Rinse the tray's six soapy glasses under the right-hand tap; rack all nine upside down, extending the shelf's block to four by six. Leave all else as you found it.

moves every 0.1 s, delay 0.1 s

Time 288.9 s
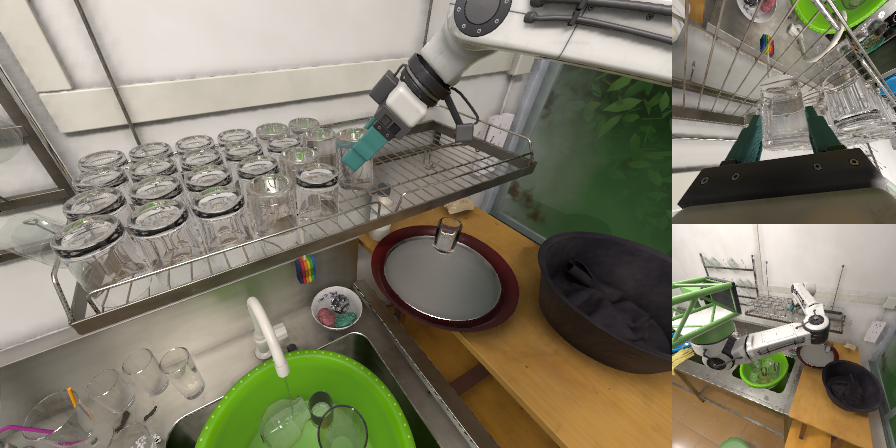C538 R505553360439577518473501404058e603518291 E485538

R496501498500501502500
hold
hold
hold
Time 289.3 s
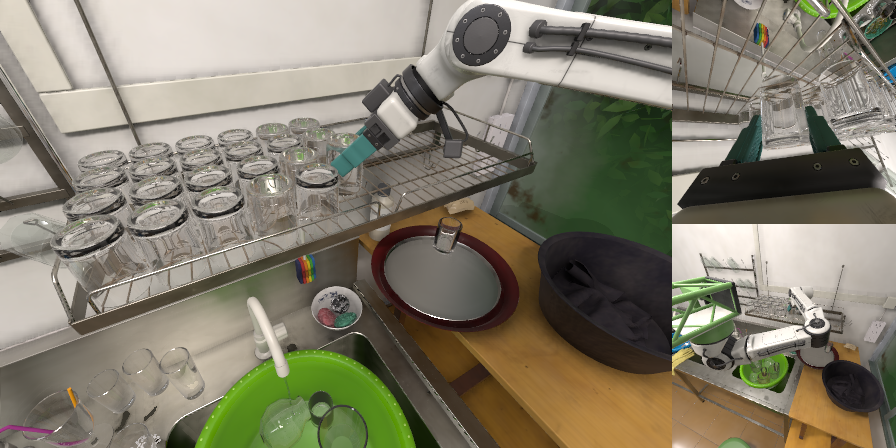C538 R502554359435573520470500405058e604520291 E485538

hold
R496502499
R492505499
R492506500
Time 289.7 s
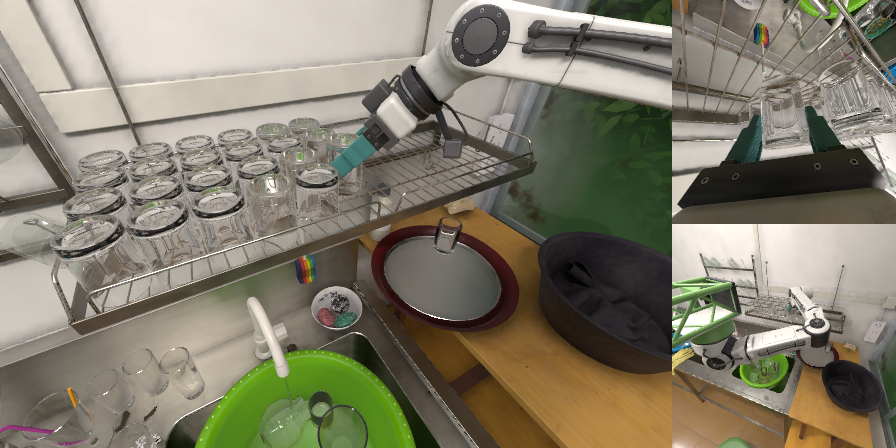C538 R501554359435573520470500404058e604520291 E485538

R495505500500500500510
R498502500500500500508
hold
R500499500
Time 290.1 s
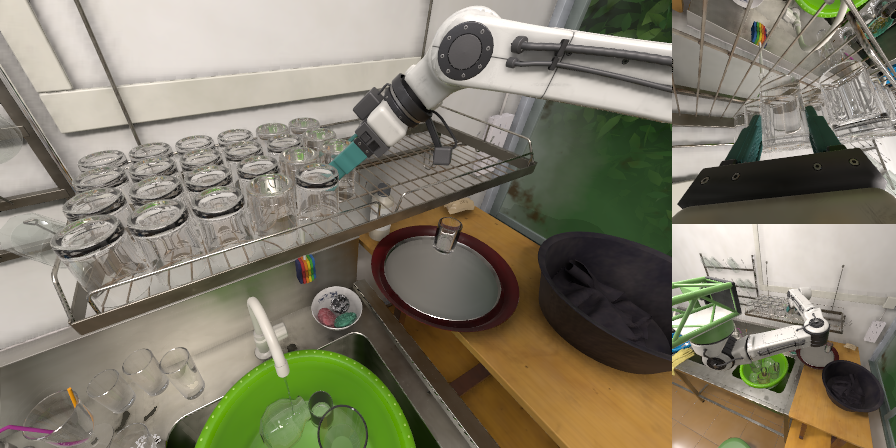C538 R499556359435574520470500404058e603521292 E485538

hold
hold
hold
hold
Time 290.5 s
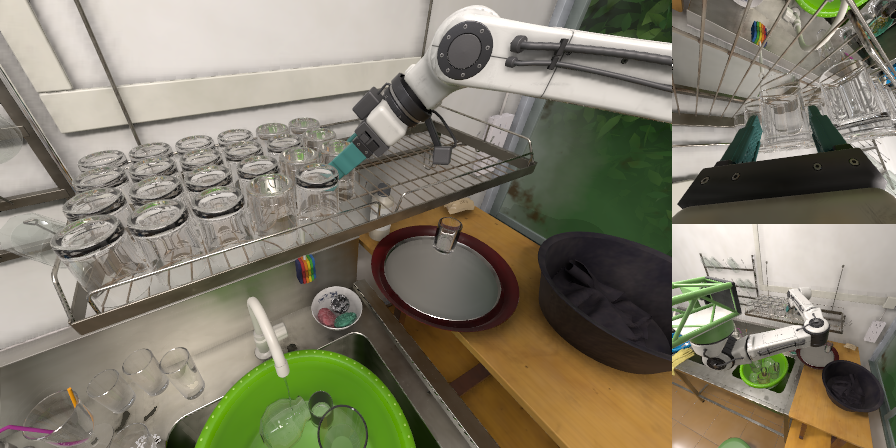C538 R499556359435574520470500404066e603521292 E485538

hold
R508488497e506493495
R517477494500500500492e511486490
R525473488500497498500
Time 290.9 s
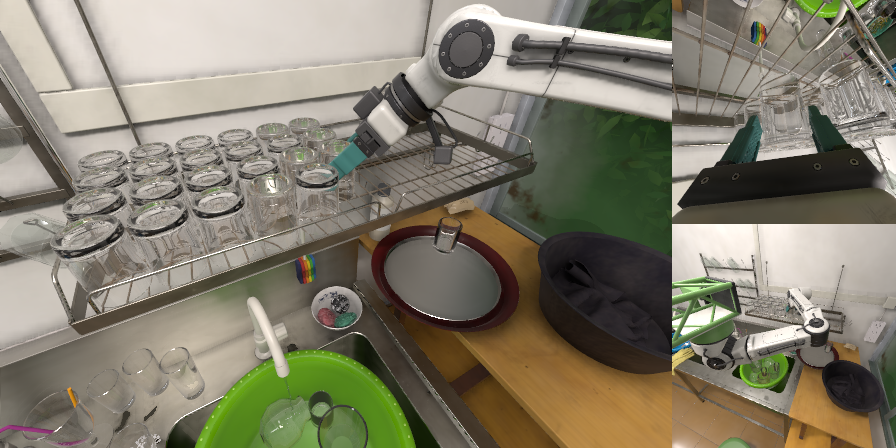C538 R500555359435573520471500404066e603520292 E485538

R527479481500494495500
R530487475500490491500
R533495470500487489500e515488485
R533500468499485487500e514489485
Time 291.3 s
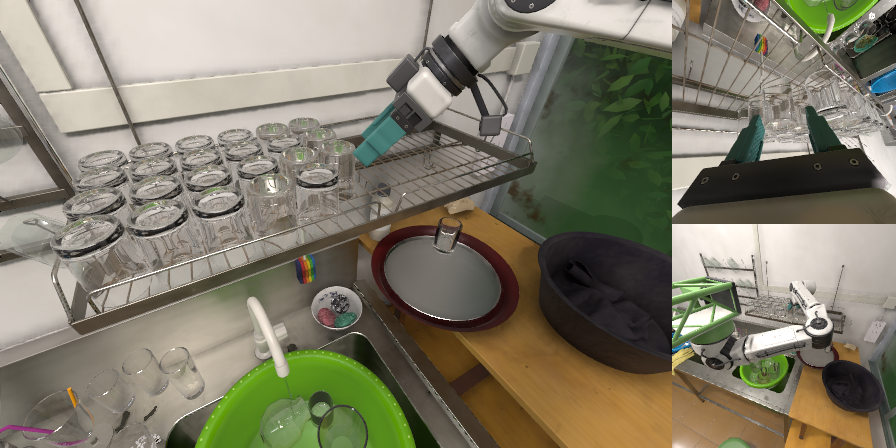C538 R511546352439578515478502402058e610515286 E485538

R534501467499485487500e512489486
R533502467499485487500e512490485
R534503467500485487500e512490484
R532509467501484487500e513494484
